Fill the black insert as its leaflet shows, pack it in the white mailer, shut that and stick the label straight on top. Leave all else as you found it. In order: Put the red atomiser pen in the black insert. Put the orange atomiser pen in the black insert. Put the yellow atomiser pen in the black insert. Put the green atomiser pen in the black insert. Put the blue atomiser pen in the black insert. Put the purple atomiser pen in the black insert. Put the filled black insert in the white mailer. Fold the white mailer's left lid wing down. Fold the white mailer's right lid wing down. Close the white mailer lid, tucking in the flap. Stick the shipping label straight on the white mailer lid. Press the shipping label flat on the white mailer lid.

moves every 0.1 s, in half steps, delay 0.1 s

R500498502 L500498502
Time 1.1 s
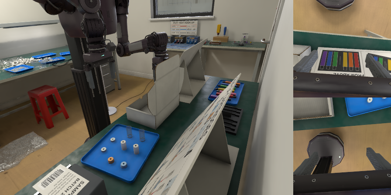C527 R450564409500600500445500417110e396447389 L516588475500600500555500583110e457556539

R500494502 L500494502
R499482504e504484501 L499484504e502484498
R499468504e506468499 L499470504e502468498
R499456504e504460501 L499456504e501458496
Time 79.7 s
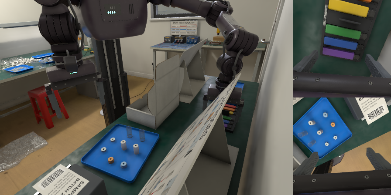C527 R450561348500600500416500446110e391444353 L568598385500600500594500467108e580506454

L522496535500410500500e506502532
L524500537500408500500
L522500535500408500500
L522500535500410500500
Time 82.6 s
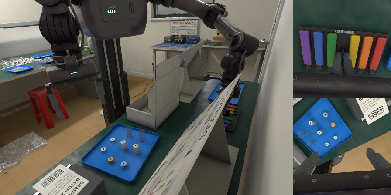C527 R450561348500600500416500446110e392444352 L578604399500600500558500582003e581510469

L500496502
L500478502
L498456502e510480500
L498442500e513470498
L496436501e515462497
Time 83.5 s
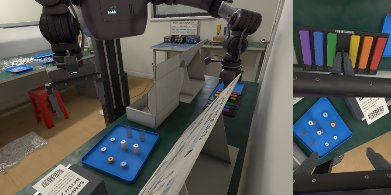C527 R450561348500600500416500447110e391444353 L576581398500600500561500579003e587493469

L476398496502514500500e509424483
L476398496500514500500e507412485
L476398496500514500500e500404488
L476398496500514500500e493410484
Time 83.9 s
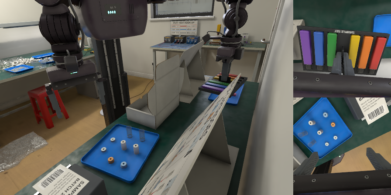C527 R450561348500600500416500447110e391444353 L571559397500600500569500572003e588474467

L476398496502514500500e488412488
L478400496502514500500e483414491
L480414496500512500500e481426494
L484434497500510500500e483442495
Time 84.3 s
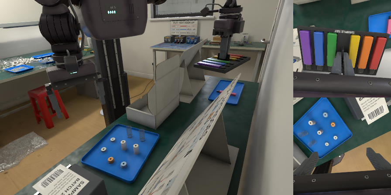C527 R450561348500600500416500446110e392444353 L567537396500600500577500564003e585456466

L492462500e489468494
L498486502
hold
hold
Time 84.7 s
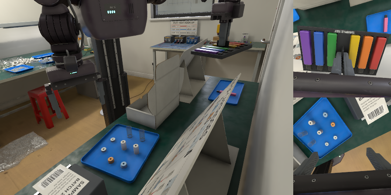C527 R450561348500600500416500446110e392444352 L565531396500600500579499562003e584452466

L498498502
B494497504
B485492511
B475487518
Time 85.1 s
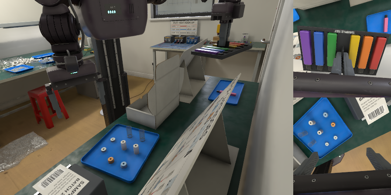C527 R450561349500600500416500446110e390444353 L565531397500600501578500563003e581452470

B465482524
B457477530
B451474535
B447472538
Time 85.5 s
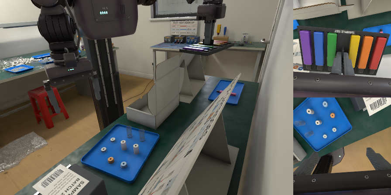C527 R442560358500600500421500439110e382444358 L552531416500600500573500569003e561452491

B445470540
B445470540
B446471539
B450473536
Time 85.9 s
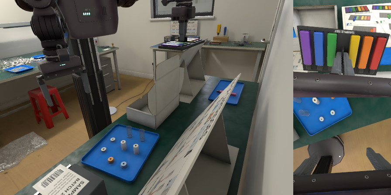C527 R430560370500600500429500430110e371444362 L532531441500600500564500577003e532452517

B456476532
B463481527
B471485521
B481490513
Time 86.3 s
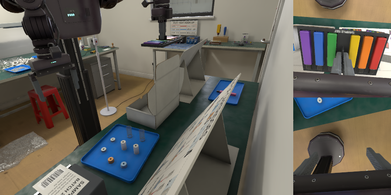C527 R419560378500600500436500423110e363444365 L514530459501600500556499583003e510452532

B492496506
hold
hold
hold
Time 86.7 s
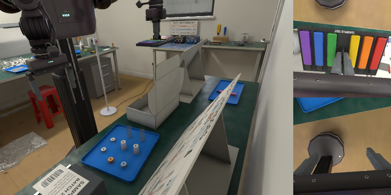C527 R418561379500600500437500422110e362444365 L512531461500600501555499584003e507452533

hold
hold
hold
hold
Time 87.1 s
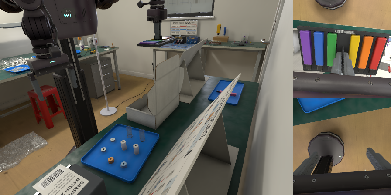C527 R418560380500600500437500422110e361444365 L512530462500600500555500584003e507452534

hold
hold
L490508480e499486471
L476520455e496470444
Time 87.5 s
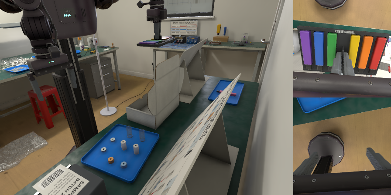C527 R418561379500600500437500422110e361444365 L512531461500600500555500584003e507451532

L468532431e499472420
L463538416e502492405
L460544409e501510398
L462546409498502500500e497520398
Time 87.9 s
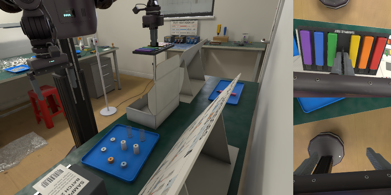C527 R418561379500600500437500422110e361444365 L505539444500600501555499584003e507448512

L465550414e494534401
L470558421e493546409
L483566440e492548425
L498572459e492546444
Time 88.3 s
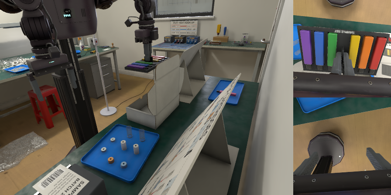C527 R418561379500600500437500422110e361444365 L498552425500600501555499583003e505457492

L508576477e499556463
L515580487e501568472
L516580489
L516578489
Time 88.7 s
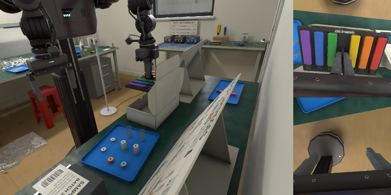C527 R418561379500600500437500422110e361444365 L500570419500600500555500583003e504470485

L514568490
L509554494
L507528497
hold
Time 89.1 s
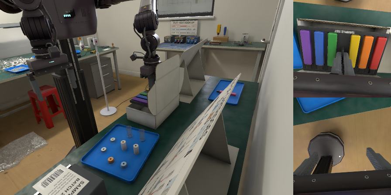C527 R418561379500600500437500422110e361444365 L502585416500600500555500583003e503478481

hold
hold
L499498504
hold
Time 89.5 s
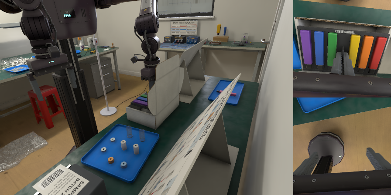C527 R418561379500600500437500422110e361444365 L503585417500600500555500583003e503478481

hold
L499498504
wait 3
L500510502e498524498
L502526502e497538495
L501542504e493542493
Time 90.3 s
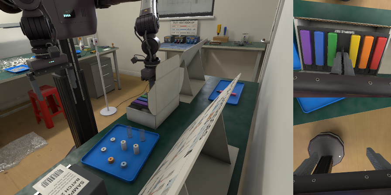C527 R417561379500600500437500422110e361444365 L503587417500600500555500583003e503482482

L500552500e487538483
L500554502
L498544502
L494528499
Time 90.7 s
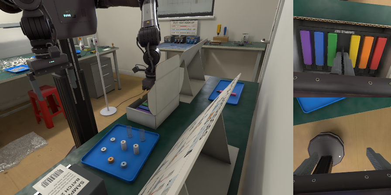C527 R418561379500600500437500422110e361444365 L503599416500600500555500583003e500490479

L491512492
L488502486
L487500485
L487498483
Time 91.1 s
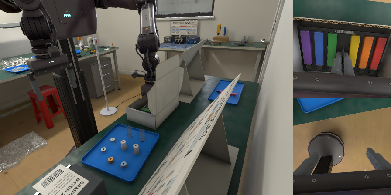C527 R418561379500600500437500422110e361444365 L501602414500600500555500583003e498492476

L487496483
L488496488
L491496492
L496496497
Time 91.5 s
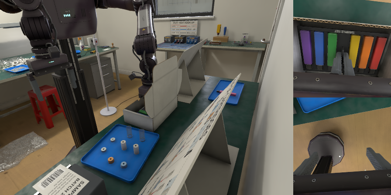C527 R418561379500600500437500422110e361444365 L499602410500600500555500583003e495493473

L500496502
L507498505
L513500508
L511502508
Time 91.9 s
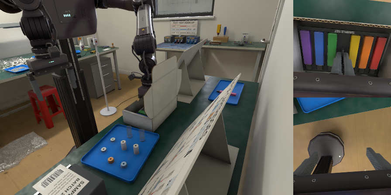C527 R418561379500600500437500422110e361444365 L500602410500600500555500583003e495493473

L505502505
L501500504
hold
hold
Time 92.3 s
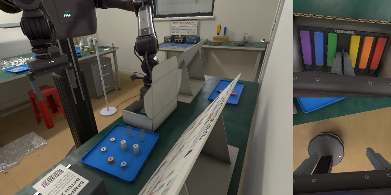C527 R418561379500600500437500422110e361444365 L501603410500600500555500583003e496493473

hold
R498496500
R495496493498502500500
R492494486
R490492480496502499500
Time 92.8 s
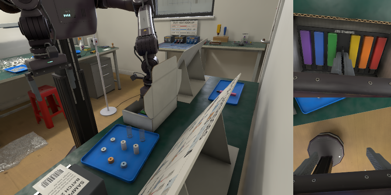C527 R417560377500600499436500423110e359444365 L501603410500600500555500583003e496493473

R486490475496502497500e481496505
R483488470496502497500e476492508
R480488466494504497500
R478488465494504499500
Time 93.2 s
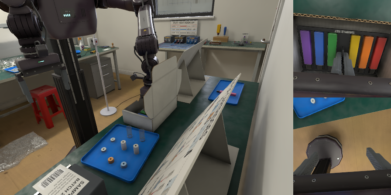C527 R413558370502600496435499424110e352443367 L501603410500600500555500583003e495493473

R474488465496504497500
R472488464496504497500e460504509
R470490464496504497500e464506509
R469492468499504496500e459512511
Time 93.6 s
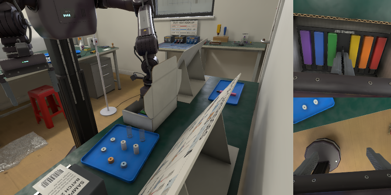C527 R407556361504600494432498426110e342445369 L501603410500600500555500583003e496493473

R470496474499502494500e457520510
R471500480501500494500e460526509
R474504487503500494500e458528508
R479508494503498493500e458538508
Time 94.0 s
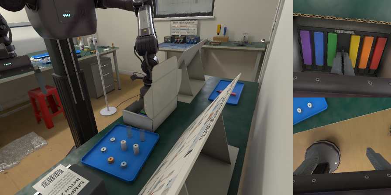C527 R402556356509599495432503427110e331451372 L501603410500600500555500583003e495493473

R486512501503494493500e462546505
R492516509505492493500e467554502
R501520514508488491500e474558499
R510524522508484489500e480562498
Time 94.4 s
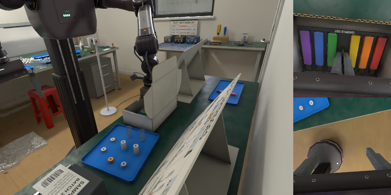C527 R400560357516599501437511423110e323461373 L501603410500600500555500583003e495493473

R519524530508480489500e487568495
R528524536508478489500e498574491
R535524541508474489500e507570487
R542522545508470489500
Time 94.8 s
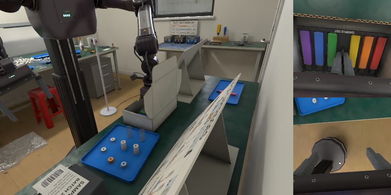C527 R406566364523597511453521414110e322474372 L501603410500600500555500583003e496494474

R548518548506466489500e524562482
R552514550504464489500e532554480
R554510549502462490500e543550478
R552506550500458492500e547540476
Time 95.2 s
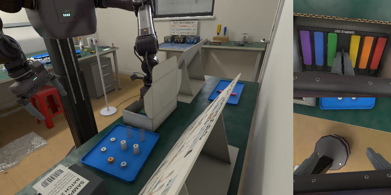C527 R418570374526594522481527406110e328486368 L501603410500600500555500583003e495493473

R548504548498456491500e555530476
R545502543495456493500e557522476
R541500540493456495500e559514477
R536498533491456496500e563506477
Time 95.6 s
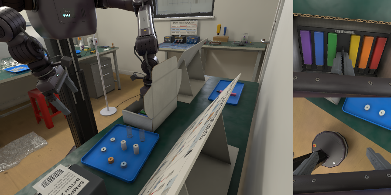C527 R428571384522594527516524404110e340491363 L501603410500600500555500583003e496493474

R532496526488458498500e563498479
R527496521486460497500e560492483
R521496516486460499500e558484484
R517494509486462501500e558480486
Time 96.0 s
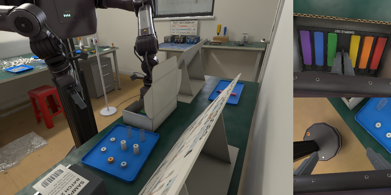C527 R434571388515596524546515412110e353489359 L501603410500600500555500583003e496493473

R514492501486464501500e553476490
R511492496485466503500e552474492
R507492493483470503500e546474494
R504492489483472503500e543472496
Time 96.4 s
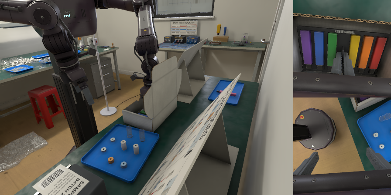C527 R437569387508598516567506426110e363483357 L501603410500600500555500583003e496494474

R503492486485476505500e537468499
R501492484487480506500e535474498
R501490486487482504500e528478503
R500492488489484504500e524480501
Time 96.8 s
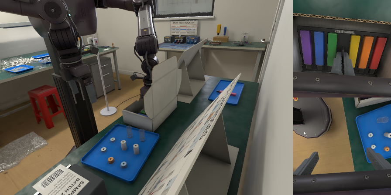C527 R438568383503600506579502438110e369477357 L501603410500600500555500583003e495493473

R500492488491488502500e520480502
R502492490493492503500
R499494496493494503500
R498498500
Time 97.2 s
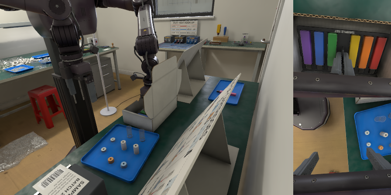C527 R438566380500600500583500444110e372474357 L501603410500600500555500583003e495493473

hold
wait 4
R499496506
hold
hold
